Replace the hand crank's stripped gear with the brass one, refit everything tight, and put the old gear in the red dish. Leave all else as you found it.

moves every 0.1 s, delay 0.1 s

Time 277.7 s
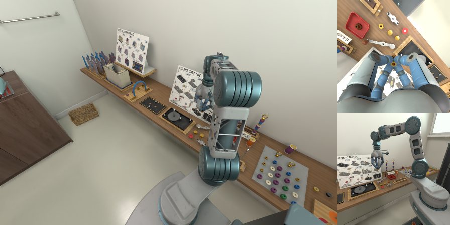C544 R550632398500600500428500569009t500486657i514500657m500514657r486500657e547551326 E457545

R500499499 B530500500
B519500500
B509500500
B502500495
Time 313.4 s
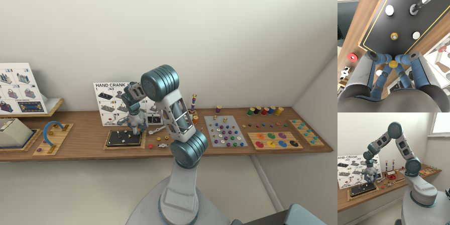C544 R453669387500600501519499598017t500480656i518500657m500517657r482500657e493558348 E457545

R501500499499553500500t500522488i467497478r534497477
R501500499500552501500i467497478r534497477
R500500499500552500500i467497478r534497477
R500500499500553500500i467497478r534497477
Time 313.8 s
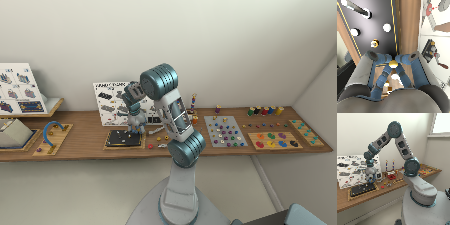C544 R453669387500600500583500556017t500480656i518500657m500517657r482500657e492557348 E457545

R500500499500553500500i467497478r534497477e500500500
R500500499500549500500i467496477r534497476
R500500500500530501500i467496477r534496476
R500500500500511500500i467496477r534496476
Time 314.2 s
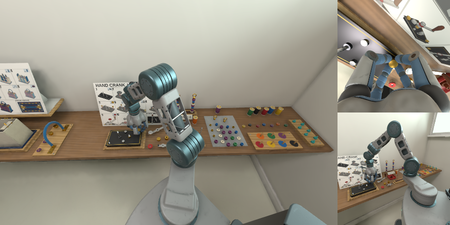C544 R453669386500600500600500493017t500480656i518500657m500517657r482500657e491557348 E457545

Ri467496478r534496477
Ri467496478r534496477
Rt500517491i474497484m500474483r527497483
Rt500506497i491499495m500491495r510499495
Rt500499500i501500500m500501500r499500500
Rt500497500i503500500m500503500r497500500
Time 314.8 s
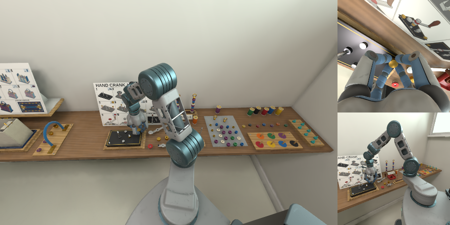C544 R453669386500600500599500483019t500480656i519500657m500518657r481500657e491557348 E457545

Rt500495500i505500500m500504500r495500500
Rt500493500i507500500m500510500r492500500
Rt500495501m500508500
Rt500498501r496500500
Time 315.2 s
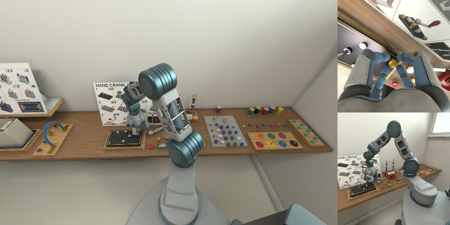C544 R453669386500600500599500483033t500473657i525500657m500525657r474500657e491557348 E457545

R500500500500496500500
R499500500500478500500
R499499500500459500500
R500499500500449500500
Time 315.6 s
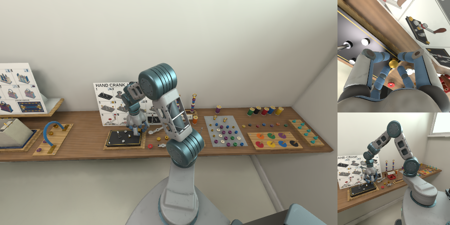C544 R453669386500600500600500505037t500472657i527500657m500528657r472500657e491557348 E457545

R501500500500447500500
R500500500500447500500
R500500500500447500500
R500500500500447500500
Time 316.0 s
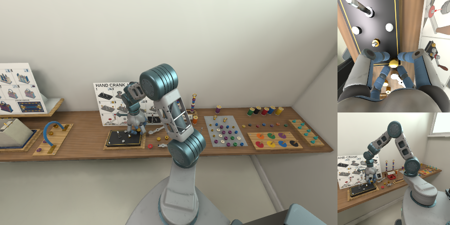C544 R453669387500600500567500574037t500472657i528500657m500528657r472500657e492557348 E457545

R500500500500447500500
R500500500500447500500e505504500
R500500500500447500500
R501500500500448500500
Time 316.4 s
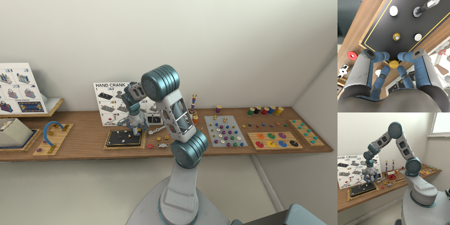C544 R453669386500600500494500600037t500472657i528500657m500528657r472500657e493558348 E457545

R499500500500448500500
R499500500500447499500
R500499500500447499500
R500500500500447500500
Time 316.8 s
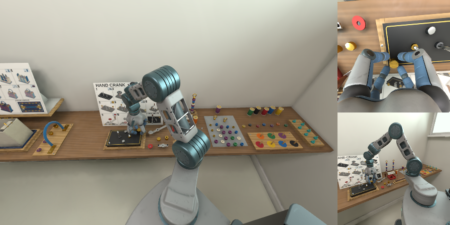C544 R453669386500600500425500567037t500472657i528500657m500528657r472500657e494559348 E457545

R500500500500447500500
R500500500500447500500
R500500500500447500500e503504500
R500500500500447500500
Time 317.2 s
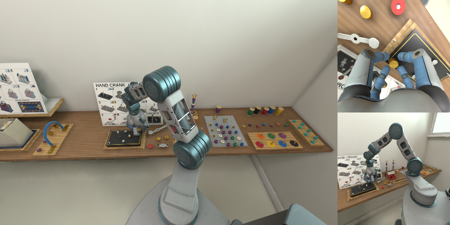C544 R453669387500600500400500494037t500472657i528500657m500528657r472500657e495559348 E457545

R500500500500447500500
R499500500500447500500
R500500500501448500500
R500499500501448500500
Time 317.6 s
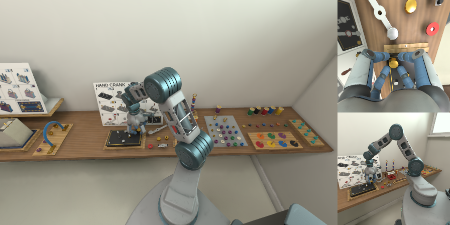C544 R453669387500600499427500432037t500472657i528500657m500528657r472500657e495560348 E457545

R500500500500447500500
R500500500500447500500e501504501
R500500500500447500500
R500500500500447500500
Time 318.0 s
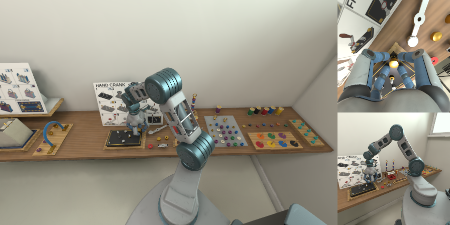C544 R453669387500600500506500400037t500472657i528500657m500528657r472500657e496561348 E457545

R499500500500451500500
R500500500500469500500
hold
R500500500501498500500
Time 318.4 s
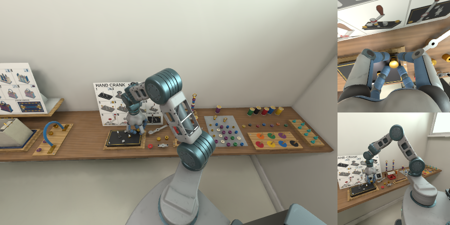C544 R453669387500600500559500419037t500472657i528500657m500528657r472500657e496561348 E457545

R500500500
hold
Rt500505500i496500500m500496500r505500500
hold
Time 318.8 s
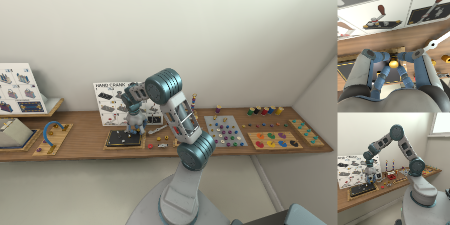C544 R453669387500600500560500420036t500472657i527500657m500528657r472500657e496561347 E457545

Rt500505500m500496500
Rt500505500i496500500m500496500r505500500
Rt500505500i496500500m500496500r505500500
Rt500505500i496500500m500496500r505500500
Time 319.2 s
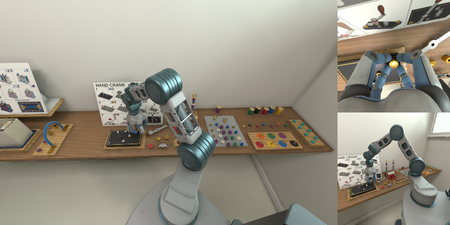C544 R453669387500600500560500420024t500479658i523500657m500523657r478500657e496561347 E457545

Rt500501500i496500500m500496500r499500500
Rt500500499i496500500m500501500r499500499
Rt500510495i488500494m500487494r514500493
Rt500518491i478500488m500477487r526500487
R500500500499504500500t500519490i476500485m500475485r527500485
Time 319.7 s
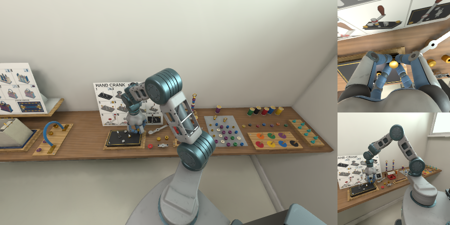C544 R453669387500600500559500420019t500482657i519500657m500520657r480500657e496561347 E457545

R500499500500522500500i477500486r525500486
R500499499500542500500t500517491m500476486e502501499
R500499499500551500500t500518490i476500485m500474485r527500484
R500499500500553500500t500521489i472500482m500471482r530500482
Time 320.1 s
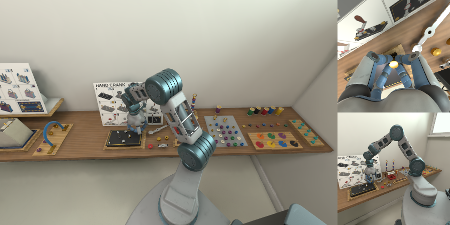C544 R453669387500600500522500402018t500482657i518500657m500519657r481500657e496562348 E457545

R500499500500553500500t500523487i469500479m500468479r533500479
R500499500500553500500t500524486i468500478m500467478r534500478
R500499500500553500500t500523486r534500477
R499499500500553500500
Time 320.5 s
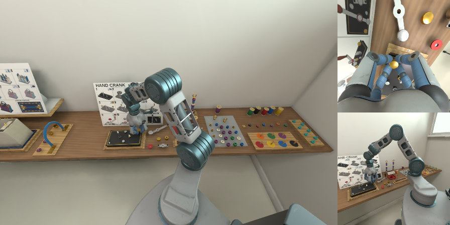C544 R453669387500600500447500415017t500483657i518500656m500519657r482500657e495561348 E457545

R499499500500553500500
R499499500500553500500e499500500
R499499500500553500500
R499499500500553500500
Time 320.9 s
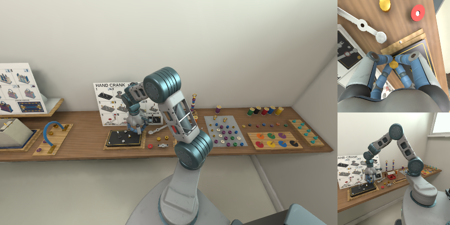C544 R453669387500600500402500478017t500483657i518500656m500519657r482500657e495560348 E457545

R499499501500553500500
R499499501500553500500
R499499501500553501500
R500499501500553501500e502500500
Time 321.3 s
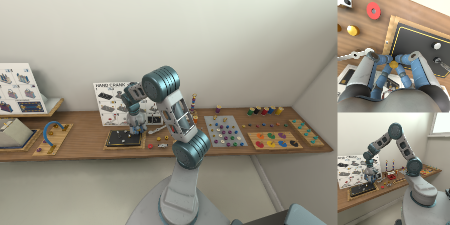C544 R453669386500600500416500554017t500483657i518500656m500519657r482500657e494559348 E457545

R500499501500553500500
R500499501500553500500
R500499501500553500500
R500499501500553500500
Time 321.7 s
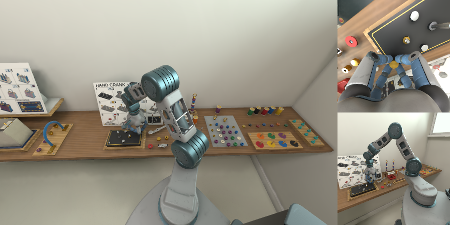C544 R453669386500600500469500595017t500483657i518500656m500519657r482500657e493559348 E457545

R500499501500553500500
R500499501501553500500e501499499
R501499501501554500500
R501499501500554500500
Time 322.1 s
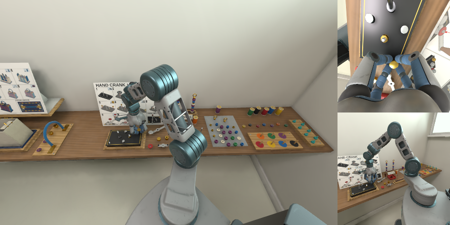C544 R453669386500600500554500584017t500483657i518500656m500519657r482500657e492558348 E457545

R501499501500553500500
R501499500500553500500
R501499500500553500500
R501499500500549500500
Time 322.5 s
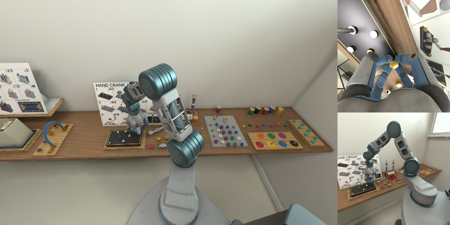C544 R453669387500600500598500521017t500483657i518500656m500519657r482500657e491557348 E457545

R501499500501531500500
R501499500501512500500
Rt500521488i470500480m500470480r531500480
Rt500517491i475499484m500474484r526500484
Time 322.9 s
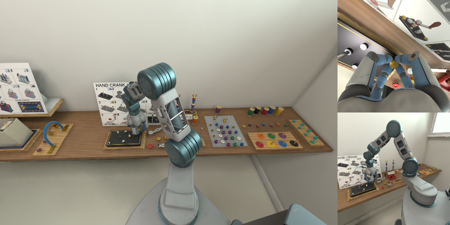C544 R453670387500600500598500483017t500483657i518500656m500519657r482500657e491556348 E457545

Rt500514493i480500488m500479488r522500488
Rt500505498i493500497m500493497r508500497
Rt500499500i501500500m500501500r499500500
Rt500497500i503500500m500503500r497500500
Rt500496499i504500499m500505499r496500499
Rt500492500i508500500m500508500r492500500
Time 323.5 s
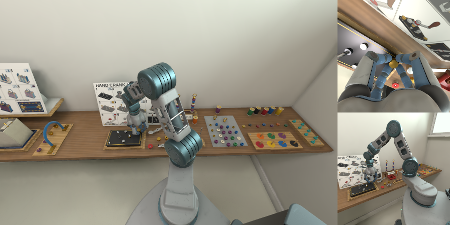C544 R453669387500600500599500483022t500480658i520500657m500521657r479500657e491556348 E457545

Rt500492500m500505501
Rt500495500i504500501m500503501r496500500
R499500500500496500500t500499500r499500500
R499500500500478500500
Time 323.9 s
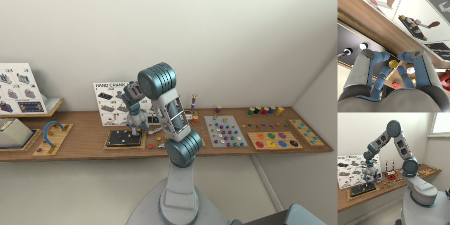C544 R453669387500600500599500484037t500471657i527500657m500528657r472500657e491556348 E457545

R500500499500458500500e504504501
R500500499500449500500
R501500500500447500500
R500500500500447500500
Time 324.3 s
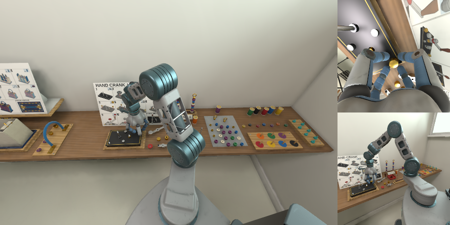C544 R453669387500600500590500543037t500472657i528500657m500528657r472500657e492557348 E457545

R500500500500447500500
R500500500500447500500
R499500500500447500500
R500500500500447500500
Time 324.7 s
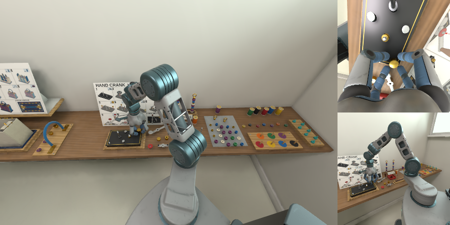C544 R453669387500600500533500594037t500472657i528500657m500528657r472500657e493558348 E457545

R500500500500447499500e504503499
R500500500500448499500
R500500500500448500500
R499500500500447500500
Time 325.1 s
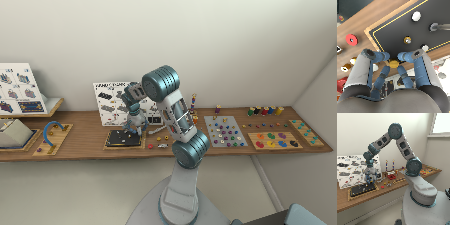C544 R453669387500600500457500590037t500472657i528500657m500528657r472500657e493559348 E457545

R500500500500447500500
R500499500500447500500
R500500500500447500500
R500500500500447500500
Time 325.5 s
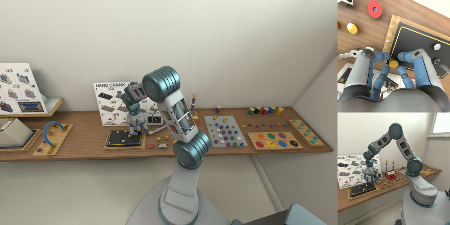C544 R453669387500600500406500533037t500472657i528500657m500528657r472500657e494559348 E457545

R500500500500447500500e503504500
R500500500500447500500
R501500500500447500500
R500500500500447500500
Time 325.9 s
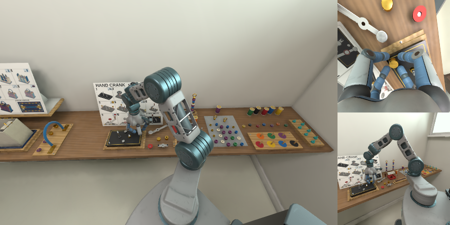C544 R453669387500600500410500456037t500472657i528500657m500528657r472500657e495560348 E457545

R500500500500447500500
R500500500501448500500
R500500500501448500500
R500500500500447500500
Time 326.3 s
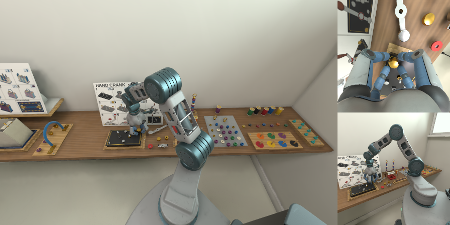C544 R453669387500600500467500406037t500472657i528500657m500528657r472500657e495561348 E457545

R500500500500447500500e502504500
R500500500500447500500
R500499500500451500500
R500500500500469500500
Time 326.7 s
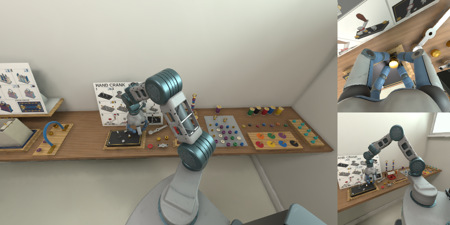C544 R453669387500600500544500410037t500472657i528500657m500528657r472500657e496561348 E457545

R500500500
hold
R500500500500500500500
R500500500
hold
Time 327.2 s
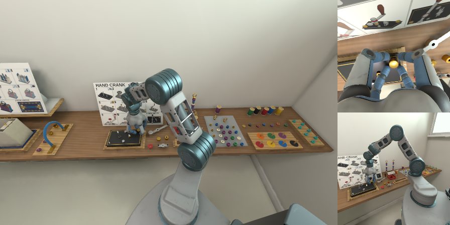C544 R453669387500600500560500420037t500472657i528500657m500528657r472500657e496561348 E457545

Rt500504500i495500500m500495500r504500500
hold
Rt500505500i495500500m500495500r505500500
Rt500505500i495500500m500495500r505500500
Rt500505500i495500500m500495500r504500500
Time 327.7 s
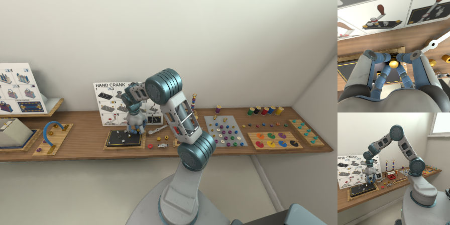C544 R453669387500600500559500420027t500477657i522500657m500523657r476500657e496561348 E457545

Rt500505500i495500500m500495500r505500500
Rt500500501i499500500m500499500r505500500
Rt500504498i493500497m500493497r506500498
Rt500513493i479500489m500479489r519500490
Rt500518490i472500484m500473484r525500485
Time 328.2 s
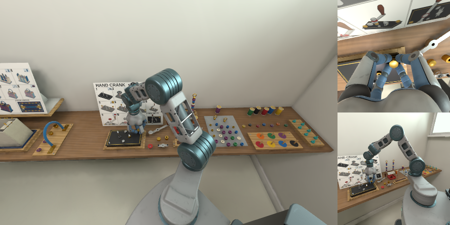C544 R453669387500600500559500420021t500480658i520500658m500520658r480500658e496561348 E457545

R500500500500504500500i474500484
R500500500500522500500
R500499500500541500500
R500499500501551500500t500517491i473500484m500473484r526500484
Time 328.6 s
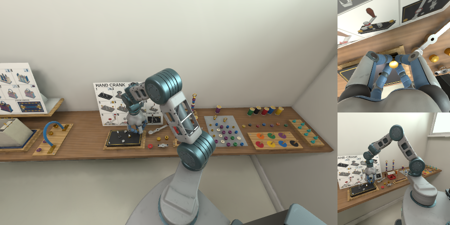C544 R453669387500600500540500409018t500482657i518500657m500518657r481500657e496561348 E457545

R500499500501553500500t500519489i470500480m500470480r529500481e500500499
R500499500500553500500t500521487i467500477m500467477r532500478
R500499500500553500500t500522487i465500476m500465476r533500477
R500499500500553500500i466500476
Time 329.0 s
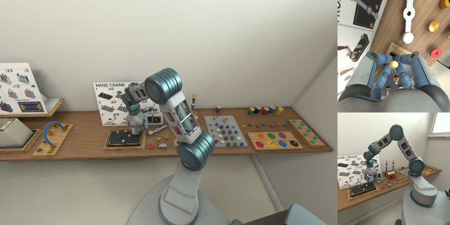C544 R453669387500600500464500407017t500482656i518500657m500518657r482500657e495561348 E457545

R500499500500553500500
R500499500500553500500
R500499500500553500500e501501500
R500499500500553500500
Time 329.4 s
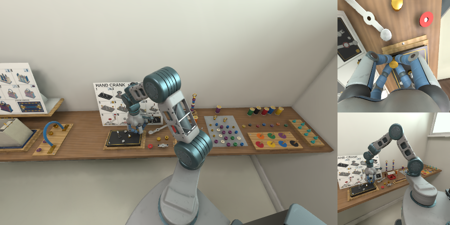C544 R453669386500600500413500451017t500482656i518500657m500518657r482500657e495560348 E457545

R500499501500553500500
R500499501500553500500
R500499500500553500500
R500499500500553500500
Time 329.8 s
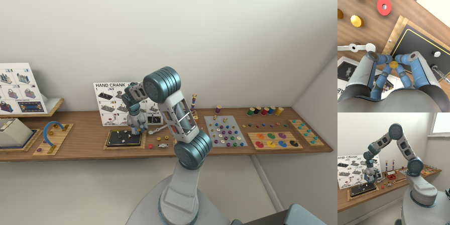C544 R453670387500600500407500536017t500482656i518500657m500518657r482500657e495560348 E457545

R500499501500553500500
R500499500500553500500
R500499500500553500500e500500500
R500499500500553500500
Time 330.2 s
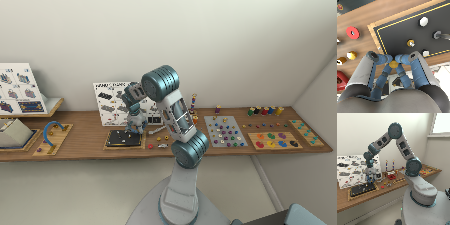C544 R453670387500600500460500592017t500482656i518500657m500518657r482500657e493559348 E457545

R500499500500553500500
R500499500500553500500
R500499500500553500500
R500499500500553500500
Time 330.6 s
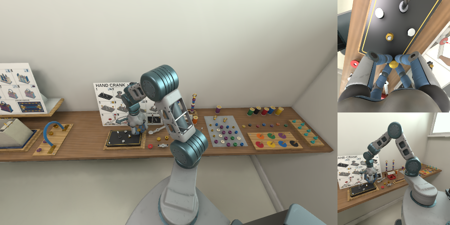C544 R453670387500600500527500596017t500482656i518500657m500518657r482500657e493558348 E457545

R500499500500553500500
R500499500500553500500e501500499
R500499500500553500500
R500499500500553501500
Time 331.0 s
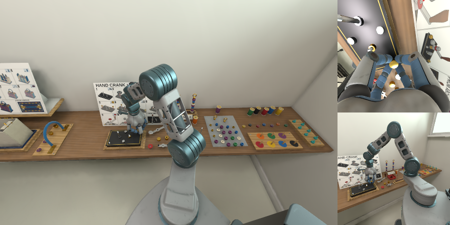C544 R453670387500600500592500540017t500482656i518500657m500518657r482500657e492557348 E457545

R500499500500550500500
R500499500500531500500
R500499500500511500500
Rt500519489i468500479m501468479r530500479
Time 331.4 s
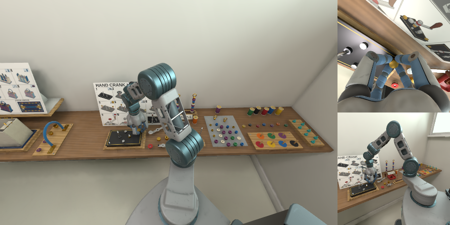C544 R453670387500600500599500485017t500482656i518500657m500518657r482500657e491557348 E457545

Rt500515492i475500485m501475485r524500485
R500499500500500500500m501475485
Rm501475485
Rt500508496i487500493m500487493r513500493
Rt500501500i499500500m500499500r501500500
Rt500498500i502500500m500502500r498500500
Rt500496500i504500500m500504500r496500500
Rt500493499i508500499m500508499r493500499
Rt500493500i508500500r493500500
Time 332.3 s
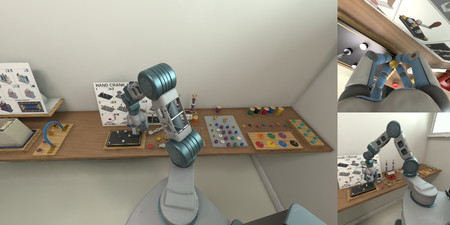C544 R453669387500600500599500483023t500479657i521500658m500521658r478500657e491557348 E457545

Ri505500500m500505500r496500500
hold
R500500500500488500500t500500501
R500500500500467500500
